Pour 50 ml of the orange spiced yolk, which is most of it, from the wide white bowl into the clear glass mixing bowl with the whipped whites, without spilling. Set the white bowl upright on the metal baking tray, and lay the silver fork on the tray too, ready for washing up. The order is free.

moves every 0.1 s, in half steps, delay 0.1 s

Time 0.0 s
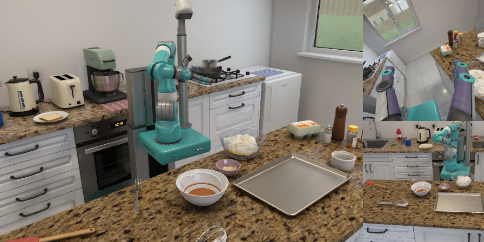C521 R523582614589518541533534412106t500437622i510562623m490562623e481560655

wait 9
R499500498t500501500i500499500m500499500
R494504492498500501500t500509500i500491500m500491500
R487512479493498502500t500512500i500488500m500488500
R475522459486496506500t500511499i500489499m500489499
R462532440479494508500t500508499i500490499m500490499
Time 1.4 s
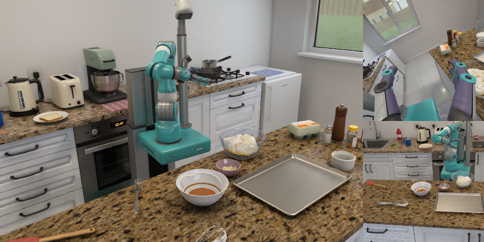C521 R522583612589520541534532412096t500444623i510554624m490554624e480559653

R455538428472492510500t500507499i500489496m500489496
R452542425469490512500t500506500i500488492m500488492
R454540425469488513500t500506498i500486487m500486487
R455538428467488513500t500506495i500488489m500488489
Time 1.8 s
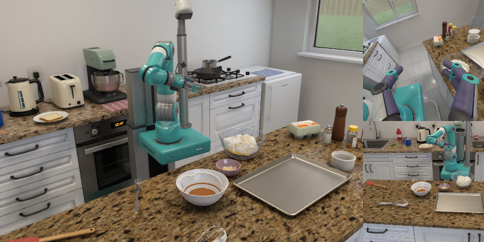C521 R511593596584536541538516409068t500455622i510537618m490537618e477558633

R456538430466488515500t500508492i500489493m500489493
R457536435466486515500t500509490i500497498m500497498
R459534435469486513500t500511491i500496500m500496500
R461532436469486513500t500509494i500497500m500497500
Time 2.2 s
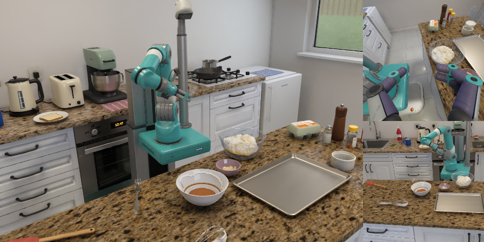C521 R503600583576552539546500411048t500464614i510526609m490526609e475559624

R464532441471484514500t500507497
R464532441471482514500t500499502i500498499m500498499
R464532441471482514500t500503500i500494498m500494498
R464532441471482514500i500499500m500499500
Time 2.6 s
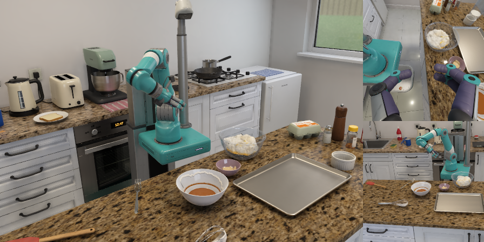C521 R493608568564568534559485420037t500472610i510523609m490523609e472564611

R465530443471482514500i500501501m500501501
R465530443473480515500
R465532443474480517500i500502500m500502500
R465532443474480517500
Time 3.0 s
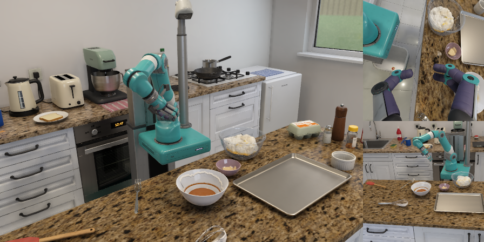C521 R485615555552581527572476434034t500475608i510523609m490523609e470568603

R465532443474478515500
R466532441474478515500
R464534441476478518500
R463534443476476518500
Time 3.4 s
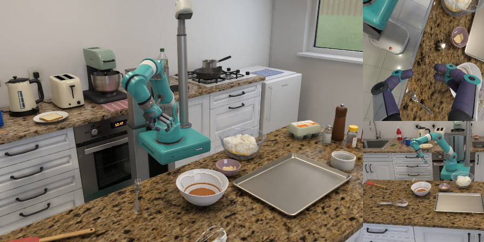C521 R477623542538591519584475452034t500475608i510524609m490524609e469573595

R466536441478476518500
R464538439478476518500
R465540437478476518500
R463542436480476519500
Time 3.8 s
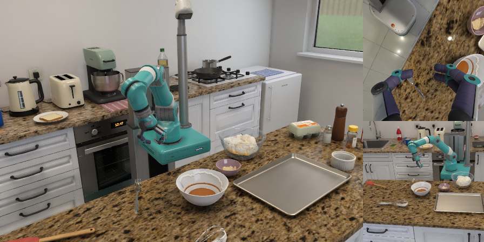C521 R469631529523597509594480472034t500475608i510524609m490524609e469579588

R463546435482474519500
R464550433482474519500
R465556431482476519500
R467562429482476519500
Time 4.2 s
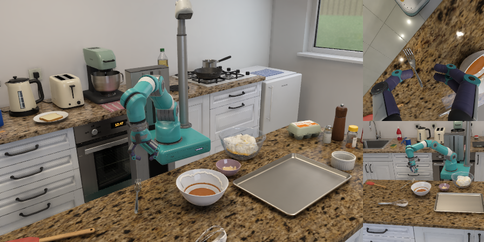C521 R461641515508600499599491493034t500475608i510524609m490524609e468589579

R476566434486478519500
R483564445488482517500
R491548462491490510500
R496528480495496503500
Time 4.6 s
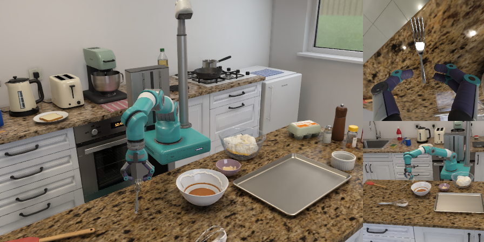C521 R456655502497599490600504508034t500475608i510524609m490524609e468601572

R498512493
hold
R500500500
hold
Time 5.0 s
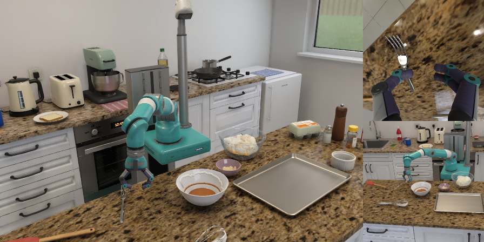C521 R455657500497599489600504509034t500475608i510524609m490524609e468602572

hold
R489500495498500501500
R477500487493500502500
R461500478487500500500
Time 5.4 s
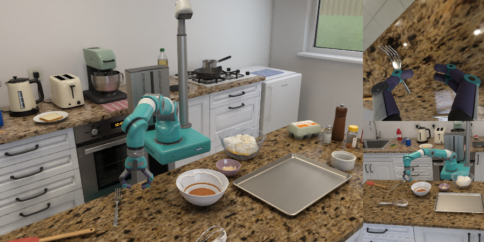C521 R454657499496599487599505509034t500475608i510524609m490524609e467603571

R450500472483500501500
R456500474483500501500
R470500482489500501500
R486500492494500500500
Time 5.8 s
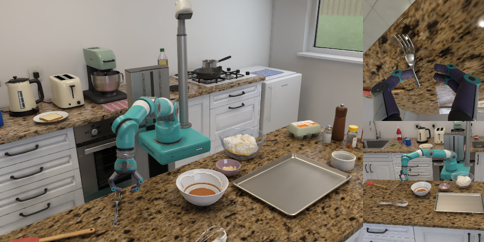C521 R445658494496597477599506508034t500475608i510524609m490524609e462606571

R495500496
hold
hold
R491510487492498500500t500505500i500496500m500496500
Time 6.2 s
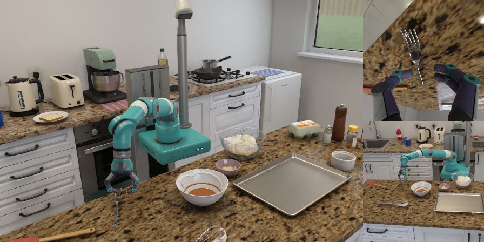C521 R444657493495597475599507508034t500475608i510524609m490524609e462606571

R482520476485496500500t500506500i500495500m500495500
R479530473485496500500i500495500m500495500
R483536474488498498500i500495500m500495500
R489530480i500495500m500495500
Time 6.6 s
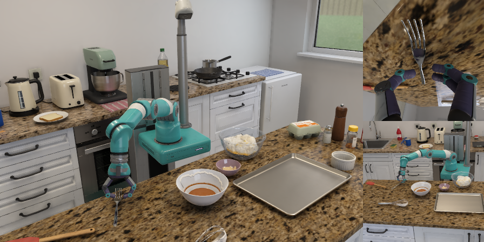C521 R440662488497594467599507510024t500481608i510519609m490519609e459610571

R495522488t500502500i500495500m500495500
R500512494t500503500i500495500m500495500
Rt500503499i500495500m500495500
Rt500504499i500496500m500495500
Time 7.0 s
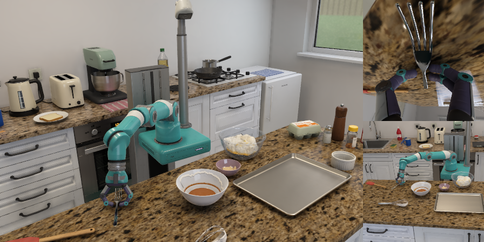C521 R439666486497594465599507510017t500482609i510514609m490514609e459614569

Rt500504500i500496501m500495500
Rt500504500i500496501m500495500
Rt500504500i500496501m500495500
Rt500504500i500495500m500495500
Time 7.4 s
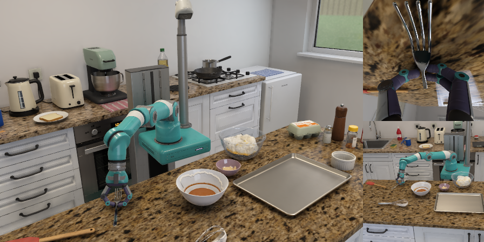C521 R440666486497594465599507510007t500487608i510509609m490508609e459614569

Rt500504500i500495500m500495500
Rt500501499i500499499m500499499
R500502500t500503497i500499498m500498498
R503502503t500504496i500498498m500497497
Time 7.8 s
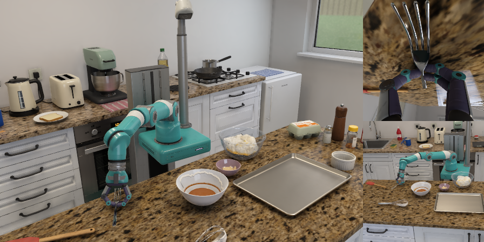C521 R440666486497594465599507510004t500488609i510507609m490506610e459614569

R508502509502504501500t500503498i500498499m500498498
R517500520504508499500t500503499m500497499
R525500528505512497500
R531500537505516497500
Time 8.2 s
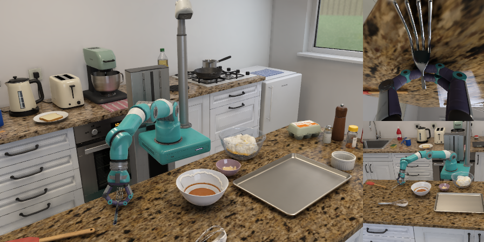C521 R442666489496594467600506506003t500489608i510507609m490506609e461605572

R533500542507518498500
R535500542509518499500
R535500544509518499500
R537500543509518497500
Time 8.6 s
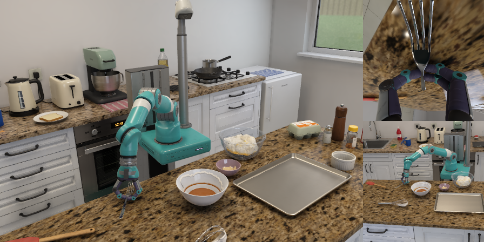C521 R449666498493596472600505493003t500489608i510508609m490506609e466593577

R535500542509518497500
R535500542509518499500
R535500542509518499500
R533500542509518497500
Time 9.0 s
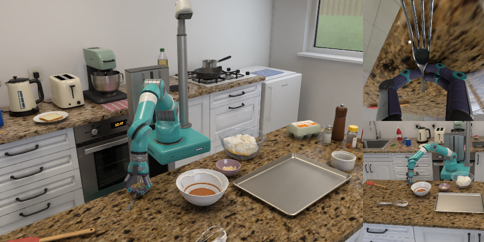C521 R456666506492597478598504481003t500489608i510508609m490506609e470588580

R531500537507518496500
R525500528505512497500
R516500517504508499500
R506502508i500496498
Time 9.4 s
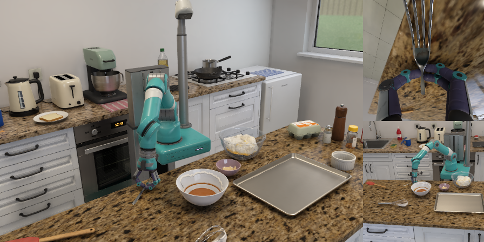C521 R463666514491598484595503469003t500489608i510508609m490506609e473583583

hold
hold
hold
R500498500
hold
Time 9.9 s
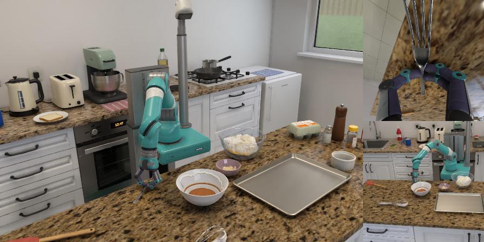C521 R463666515491598485595504468003t500489608i510508609m490505609e474583583

R502494501
R502492501
R504488501
R504486499
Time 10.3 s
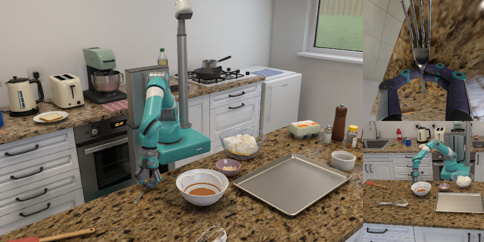C521 R463665515491598485595504468003t500489608i510507609m490506609e474582584

R504480499
R506474502
R508468502
R508466502
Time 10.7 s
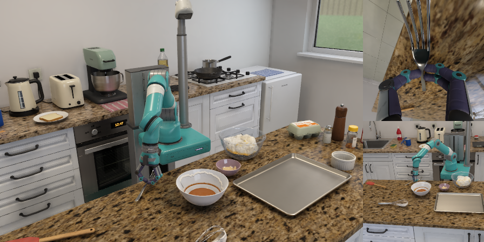C521 R465660515491598485595504468003t500489608i510507609m490506609e474580586

R508468502
R506474502
R504484501
hold
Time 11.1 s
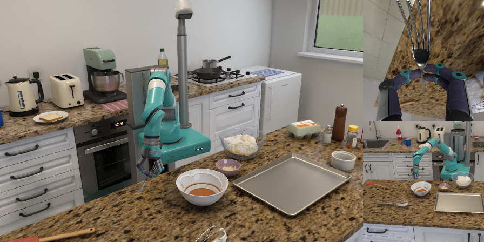C521 R466654516491598485595504468003t500489608i510507609m490506609e475578587

hold
hold
R504492501
R508482502
R518466503499498498500
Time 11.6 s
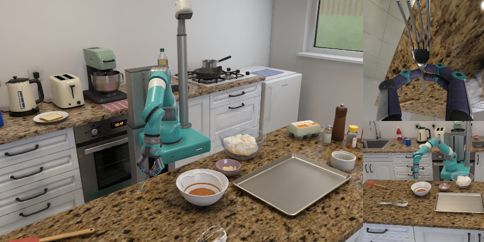C521 R467652516491598485595504468003t500489608i510507609m490506609e476578588

R529454507497498497500
R551448511497498497500
R571450515495498494500
R587460516495498494500
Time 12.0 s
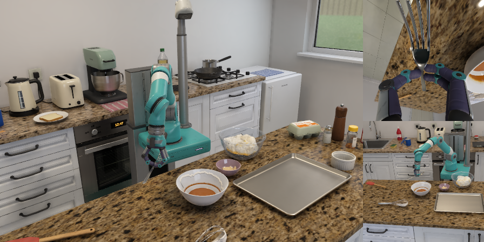C521 R475643518493598482595501470003t500489608i510507609m490506609e479573593

R595472516495498494500i500496497
R600484516494498494500t500504498i500495496
R602490516494496494500m500497498
R602494516494496492500t500503499i500497498m500498499
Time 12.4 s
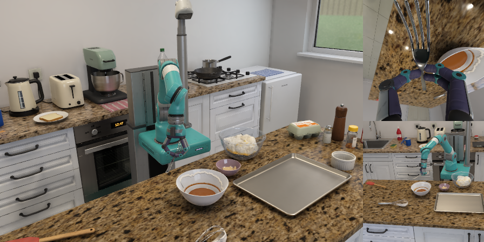C521 R496637521498597478596496471003t500489608i510507608m490506609e487570598

R603498512494496492500m500497499
R602500508492496491500
R603500506492496491500t500504498
R601502504494498492500i500497498m500497498
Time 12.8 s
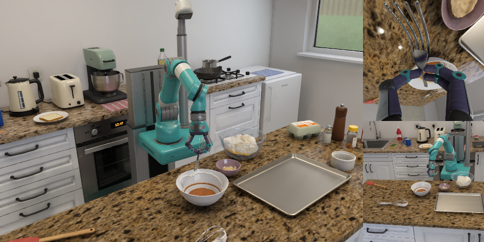C521 R518637524503596473596489474003t500489609i510506608m490506610e494571600

R602504502494498494500
R602506500492496493500t500505497i500496498m500496498
R603508498492496491500
R602512494494496492500
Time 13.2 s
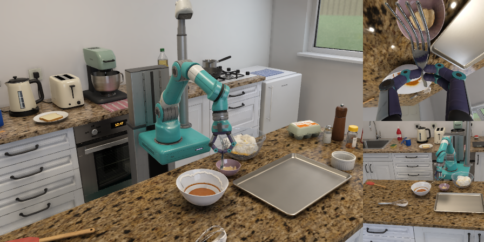C521 R541638524508594468596484477002t500489609i510506608m490506609e504576598

R599516490494496492500
R596526487494496492500
R593536484494496494500
R584552478494498494500
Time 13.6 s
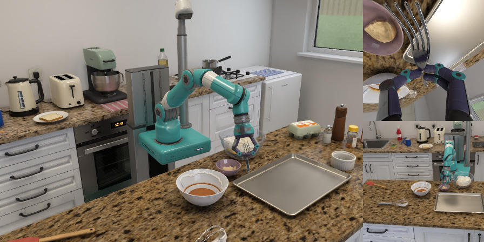C521 R562642522514592464596478480002t500489609i510506608m490506609e516587593

R573564474494498494500
R555572471
R538574470497498497500
R522560475
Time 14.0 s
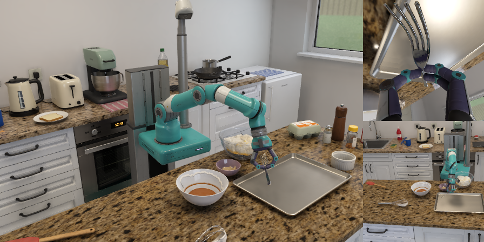C521 R577656517516591462595475482002t500489609i510506608m490506609e524605587

R511540485
R505522491
R504510495i500497499m500495497
hold
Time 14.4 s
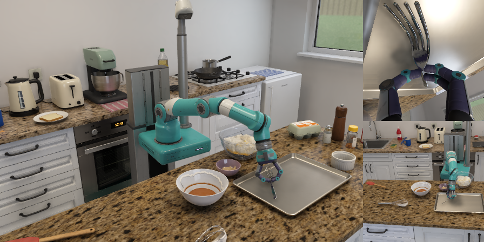C521 R579664514517590461595474482002t500489608i510506608m490506609e526612585

hold
Rt500504498m500496497
Rm500495497
Ri500497499m500496498
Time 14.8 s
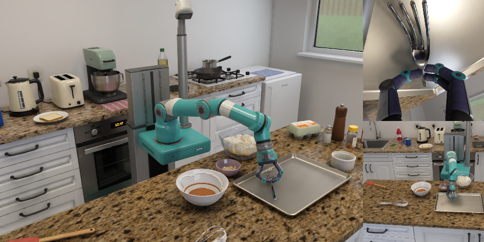C521 R579664514517590461595474482002t500489608i510507609m490506609e526613585

Rt500501499i500499499m500499499
Rt500499500i500501500m500501500
Rt500498500i500502500m500502500
Rt500496500i500503500m500504500
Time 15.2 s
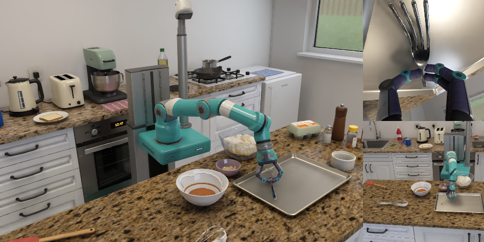C521 R579664514517590461595474482004t500489608i510508609m490506609e526613585

Rt500495500i500504499m500505500
R500500500t500489501i500512500m500513500
Rt500493500
Rt500495500
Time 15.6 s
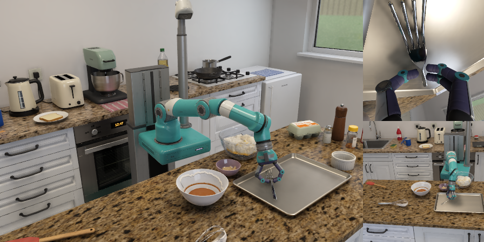C521 R579664514517590461595474482019t500481608i510515609m490515610e526613585

hold
hold
hold
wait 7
R500492500
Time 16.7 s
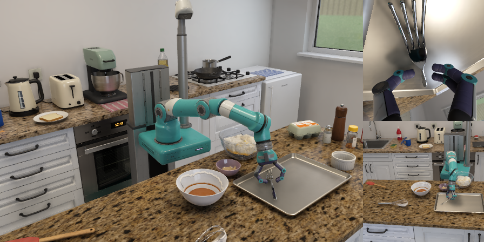C521 R579664514517590461595474482028t500478608i510521609m490521610e526613585

R498480499
R496466505
R495454511
R493458515
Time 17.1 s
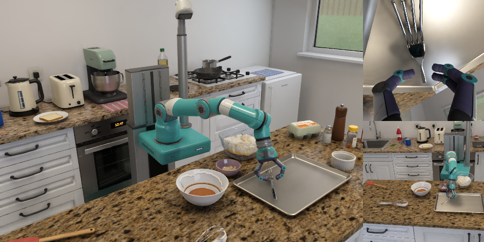C521 R579659514517590461595474482028t500478608i510521609m490521610e525609586

R494470513
R496484507
hold
hold
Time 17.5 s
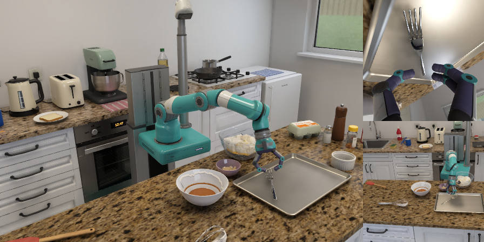C521 R578653516517590461595474482028t500478608i510521609m490521610e524604588

hold
Rt500499502i500502502m500502502
Rt500490510i500510509m500510509
Rt500477514i500526514m500526514
Rt500465512i500536511m500536511
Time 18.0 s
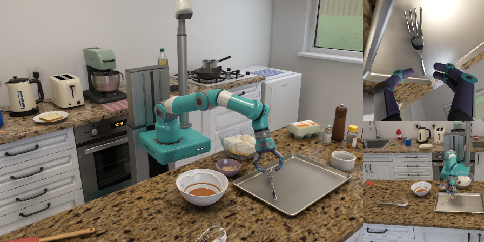C521 R578653516517590461595474482049t500468618i510532619m490532619e524604588

Rt500469505i500531504m500531504
Ri500518500
Rt500492498m500507499
hold
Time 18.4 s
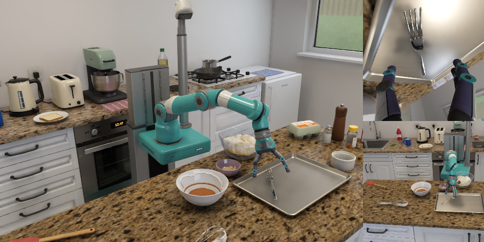C521 R578653516517590461595474482106t500438623i510563623m490562623e524604588

hold
R496490505t500508500i500491500m500491500
R489480509t500512500i500488500m500488500
R465466512507498498500t500511500i500489500m500489500
R438456512516496495500t500509499i500490499m500489499
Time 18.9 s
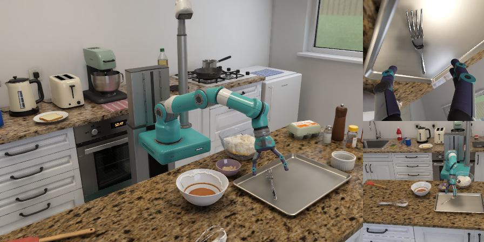C521 R577651517517590461595474483097t500444623i510555624m490555624e523600589

R414456507524496491500t500507500i500490500m500489500
R399464501527496485500t500506500i500490500m500488500
R393472495527496479500t500506500i500489500m500488500
R390476492527498475500t500506500i500490500m500495500
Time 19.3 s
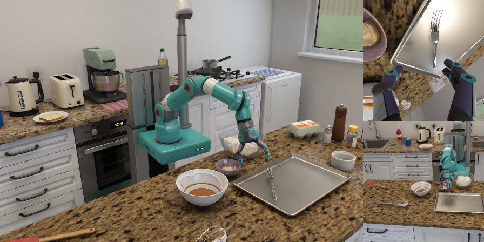C521 R558642519527594478593469481072t500455623i510542624m490540623e506586588

R392480492519500470500t500507500i500496500m500495500
R396484491514502467500t500508500i500496500m500496500
R400486493508506467500t500499500m500497500
R402488491502510465500t500507499i500490498m500491499
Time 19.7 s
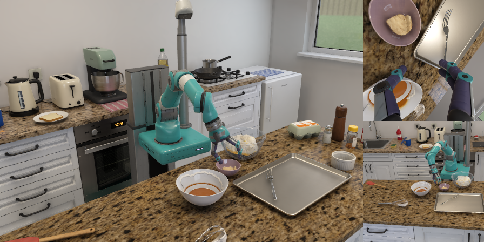C521 R535637517548587489583451475057t500463623i510534624m490534623e490580587

R404488492496514465500t500502500i500499500m500499500
R406490492491516468500t500504500i500501500
R410492494488520471500
R412494492487522475500
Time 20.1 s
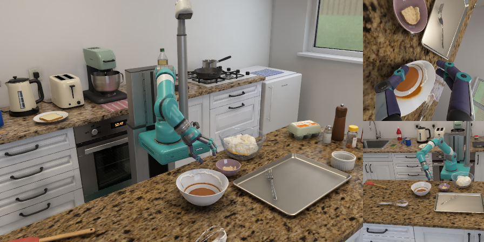C521 R515635516567572480565431470052t500465622i510532623m490531623e476575591

R411494492484524478500
R409498489481524480500
R418510488482524484500
R436524485485522489500
